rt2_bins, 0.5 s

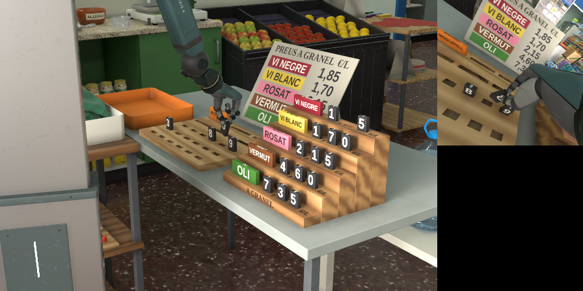R 363 -513 882, 19 1 -98, 27 -96 4, 0, tips 16 36 124, 16 59 125, 7 44 64. Base. Camera -1323 -152 1398, 93 -18 -33, -20 -98 -1

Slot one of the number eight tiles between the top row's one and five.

0 94 105 203 123 141 127 255 128 128 128 128 128 128 128 128 128 128 128 128
